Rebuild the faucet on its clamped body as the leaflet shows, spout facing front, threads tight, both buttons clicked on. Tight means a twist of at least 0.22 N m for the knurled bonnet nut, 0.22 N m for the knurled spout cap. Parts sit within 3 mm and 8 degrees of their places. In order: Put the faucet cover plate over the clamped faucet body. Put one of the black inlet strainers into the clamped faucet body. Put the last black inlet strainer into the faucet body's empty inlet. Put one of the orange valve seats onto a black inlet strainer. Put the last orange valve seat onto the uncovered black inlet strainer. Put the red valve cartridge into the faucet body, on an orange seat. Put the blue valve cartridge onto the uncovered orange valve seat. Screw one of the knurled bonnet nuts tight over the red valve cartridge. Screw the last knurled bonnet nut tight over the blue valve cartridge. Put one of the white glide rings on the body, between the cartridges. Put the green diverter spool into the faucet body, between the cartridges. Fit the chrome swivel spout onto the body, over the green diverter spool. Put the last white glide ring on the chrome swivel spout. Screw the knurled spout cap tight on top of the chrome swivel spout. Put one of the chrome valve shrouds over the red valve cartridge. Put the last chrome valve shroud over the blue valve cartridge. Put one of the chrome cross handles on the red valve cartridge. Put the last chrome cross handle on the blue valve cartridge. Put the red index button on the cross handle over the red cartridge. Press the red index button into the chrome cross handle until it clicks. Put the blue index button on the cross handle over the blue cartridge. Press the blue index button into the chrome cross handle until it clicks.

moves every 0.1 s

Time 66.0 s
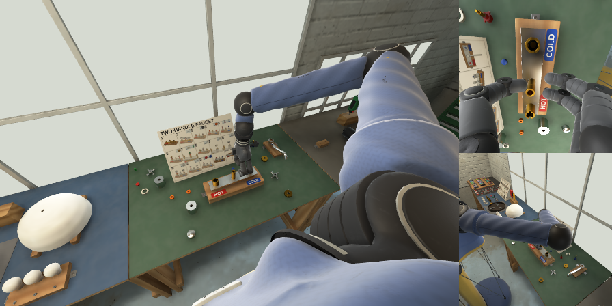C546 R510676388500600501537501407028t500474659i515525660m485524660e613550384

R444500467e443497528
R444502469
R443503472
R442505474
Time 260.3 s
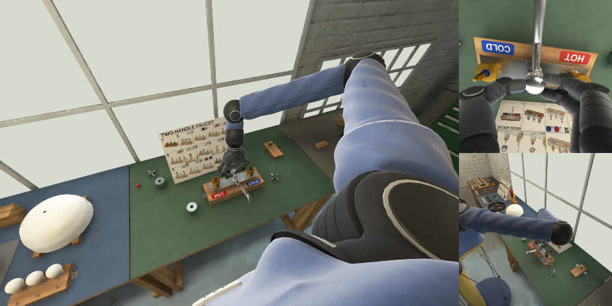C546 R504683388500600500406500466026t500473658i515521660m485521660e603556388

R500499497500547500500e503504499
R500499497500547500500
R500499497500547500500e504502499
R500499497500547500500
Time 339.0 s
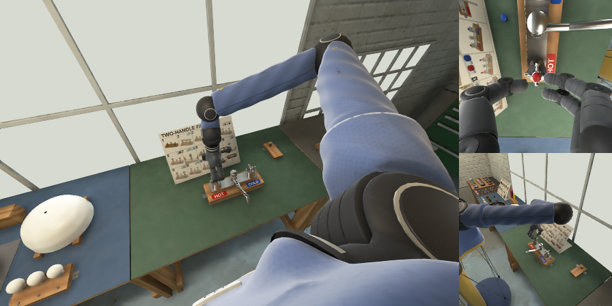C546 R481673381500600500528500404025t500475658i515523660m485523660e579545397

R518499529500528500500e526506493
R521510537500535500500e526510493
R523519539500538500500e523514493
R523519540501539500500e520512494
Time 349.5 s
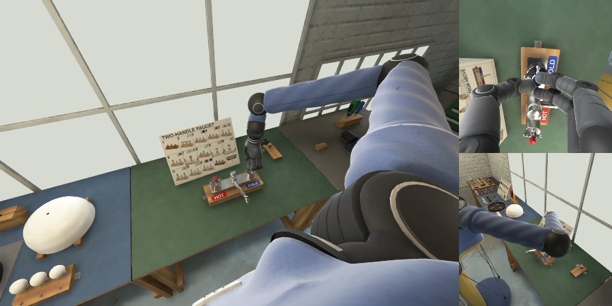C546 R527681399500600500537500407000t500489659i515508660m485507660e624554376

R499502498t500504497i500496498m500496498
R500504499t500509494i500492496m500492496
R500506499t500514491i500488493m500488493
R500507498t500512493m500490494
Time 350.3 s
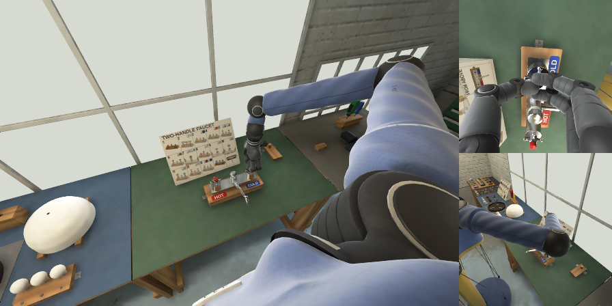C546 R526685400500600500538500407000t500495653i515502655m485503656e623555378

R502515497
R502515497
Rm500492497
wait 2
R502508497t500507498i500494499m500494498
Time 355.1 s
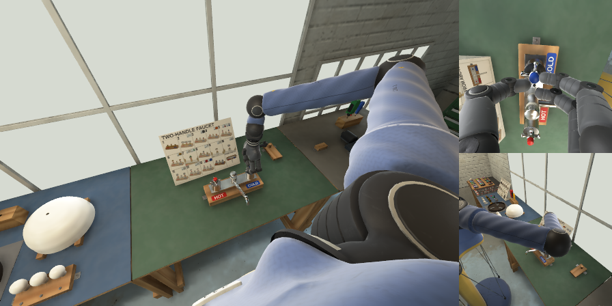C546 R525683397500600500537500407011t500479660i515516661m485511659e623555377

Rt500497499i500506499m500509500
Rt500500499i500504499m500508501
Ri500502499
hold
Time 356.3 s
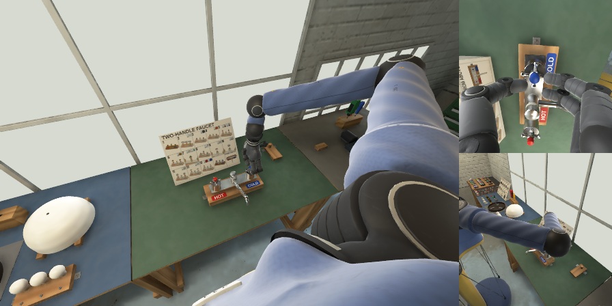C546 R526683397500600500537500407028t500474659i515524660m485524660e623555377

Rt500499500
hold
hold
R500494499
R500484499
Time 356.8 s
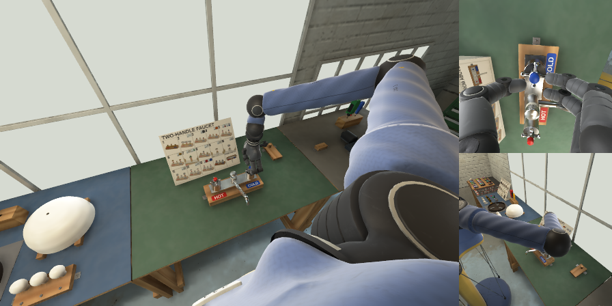C546 R526682397500600500537500407030t500473659i515526660m485525660e623555377

R499472495
R499461489e510487493
R497457481
R496459470
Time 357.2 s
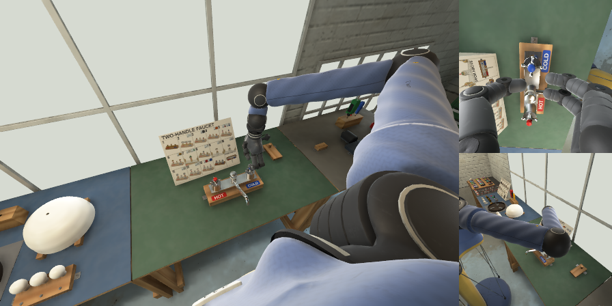C546 R525667393499600501537501407030t500473659i515526660m485525660e627550374

R496467466
R496474469
R496482475
R497488483
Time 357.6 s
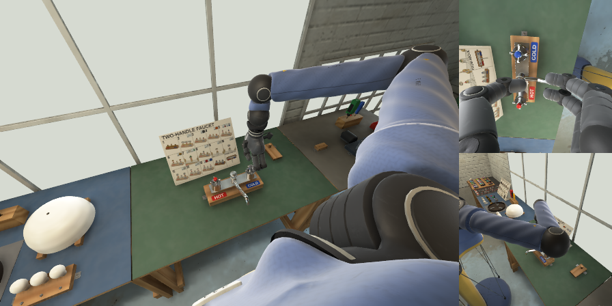C546 R524656381500600501537501407030t500473659i515526660m485525660e628548373

R498493490
hold
hold
hold
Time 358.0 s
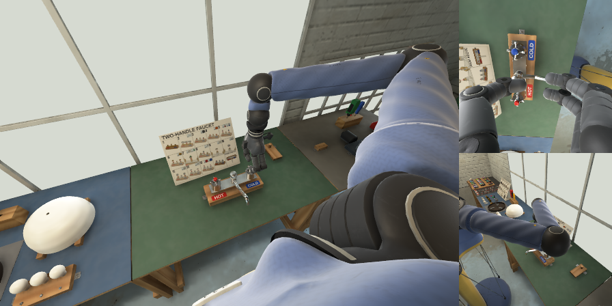C546 R523654378500600500537500407030t500473659i515526660m485525660e628547373

hold
hold
hold
hold
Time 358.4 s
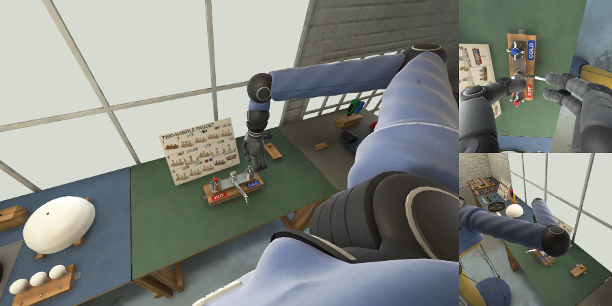C546 R523654378500600500537500407030t500473659i515526660m485525660e628547373

hold
hold
hold
hold
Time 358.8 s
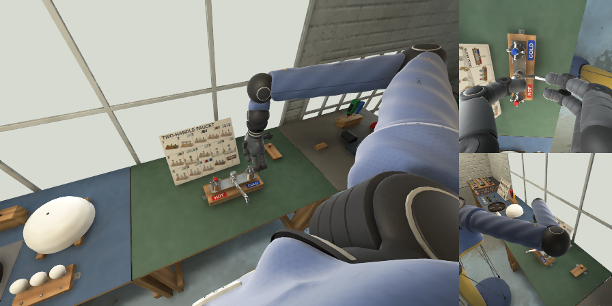C546 R523654378500600500537500407030t500473659i515526660m485525660e628547373

done
